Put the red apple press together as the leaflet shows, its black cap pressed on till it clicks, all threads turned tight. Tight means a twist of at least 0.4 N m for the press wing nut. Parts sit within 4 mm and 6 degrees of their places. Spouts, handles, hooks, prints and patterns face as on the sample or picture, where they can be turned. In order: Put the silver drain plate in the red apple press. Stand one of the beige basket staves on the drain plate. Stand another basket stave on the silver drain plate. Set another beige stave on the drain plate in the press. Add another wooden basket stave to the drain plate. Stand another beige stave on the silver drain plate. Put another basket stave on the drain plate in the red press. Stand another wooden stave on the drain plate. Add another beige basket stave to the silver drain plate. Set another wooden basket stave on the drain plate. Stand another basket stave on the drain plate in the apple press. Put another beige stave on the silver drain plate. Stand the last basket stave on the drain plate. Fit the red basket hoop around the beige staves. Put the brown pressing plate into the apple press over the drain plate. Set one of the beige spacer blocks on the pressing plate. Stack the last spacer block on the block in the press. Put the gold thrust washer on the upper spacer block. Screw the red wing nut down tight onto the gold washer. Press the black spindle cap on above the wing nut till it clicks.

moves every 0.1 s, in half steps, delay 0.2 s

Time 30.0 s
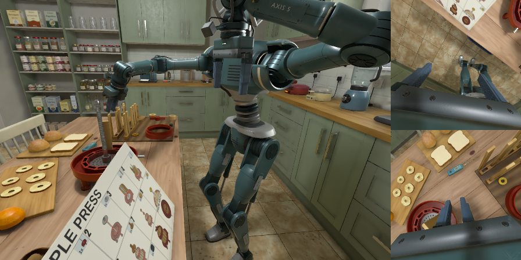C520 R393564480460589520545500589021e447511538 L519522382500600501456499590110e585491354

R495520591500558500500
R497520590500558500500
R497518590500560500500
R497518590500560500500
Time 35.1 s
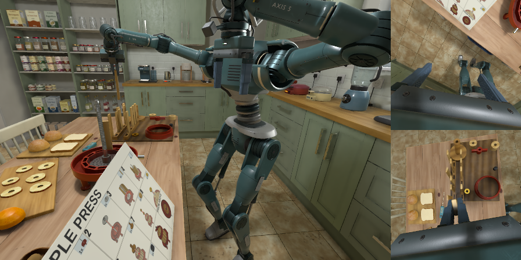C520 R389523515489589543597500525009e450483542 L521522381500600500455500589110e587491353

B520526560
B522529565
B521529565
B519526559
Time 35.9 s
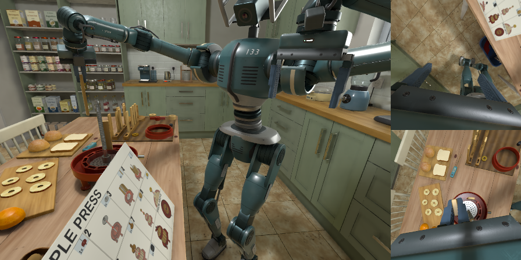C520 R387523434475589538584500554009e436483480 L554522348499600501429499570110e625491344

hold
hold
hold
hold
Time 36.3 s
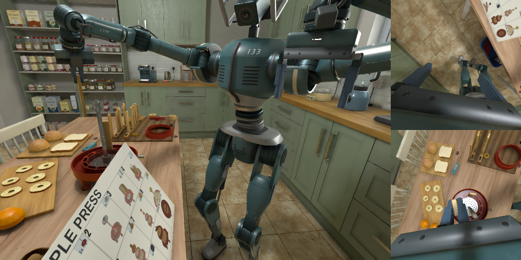C520 R387523434475589538584500555009e436483479 L554522349499600500429499570110e626491344

hold
hold
R504516486500490500500
R508534470500480500500
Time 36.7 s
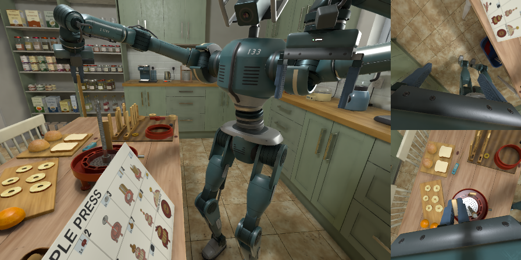C520 R387523434475589538584500555009e436483479 L554522348500600500429499570110e626491344

R509552453500468500500
R511566440500458500500
R516576433500452500500
R519580429500450500500
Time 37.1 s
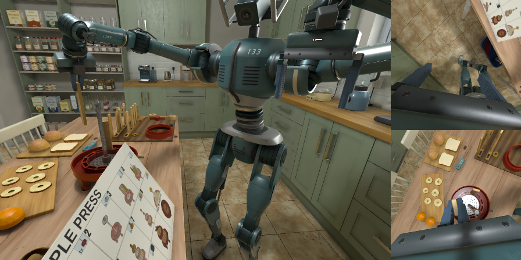C520 R389533425467589532570500572009e435487477 L554522348500600500429499570110e626491344

R519580429500450500500
R519582433500452500500
R518578459499462498500
R518568487499474498500
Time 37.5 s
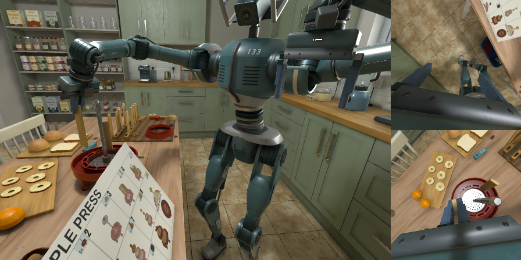C520 R392551410458589518539500592009e434494472 L554522348499600500429499570110e626491344

R511546507500488500500
R507526512500496500500
R503510510
hold
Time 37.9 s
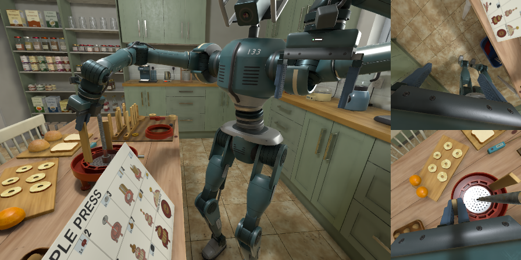C520 R395562409456589513528500596009e433498475 L554522348499600500429499570110e626491344

hold
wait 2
R500502500
R500506500
R500510500
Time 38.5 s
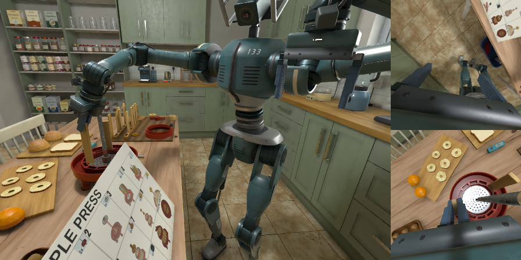C520 R395562410456589513528500596009e433498475 L554522348499600500428499570110e626491344

R500510500
R500510500499498498500
R500510500
R500510500
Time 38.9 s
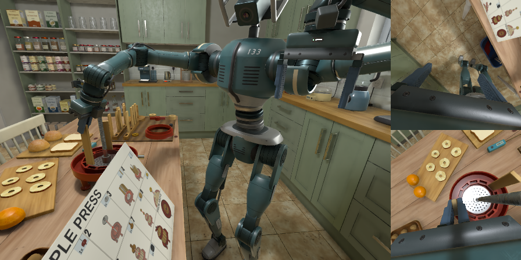C520 R395564410457589512527500596009e433499475 L554522348499600500428499570110e626491344

R501510502502500499500
R501510502
R500512500
R500512500
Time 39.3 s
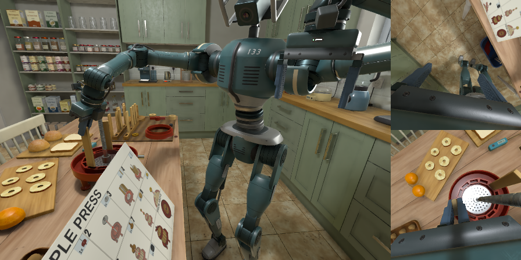C520 R395567410457590513527499596009e433500475 L554522348499600500428499570110e626491344

R500510500
R500510500
R500510500
R502510499
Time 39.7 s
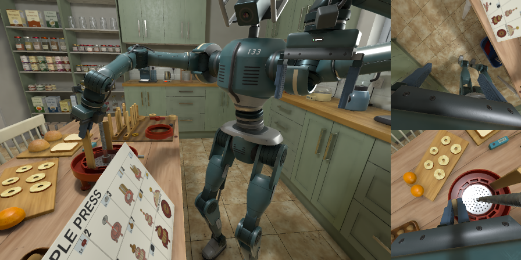C520 R395569410457589513527499596009e433501475 L554522348499600500428499570110e626491344

R502510499
R500512500
R500512500
R500510500
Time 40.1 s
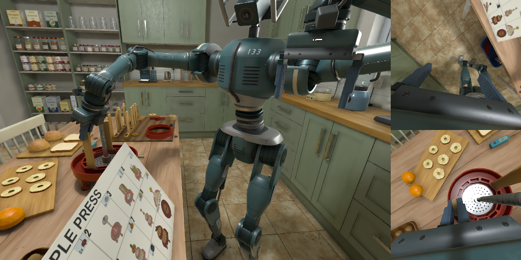C520 R395571410457589513527499596009e433502474 L554522348499600500429499570110e626491344

R500510500
R501508502
hold
R500502500
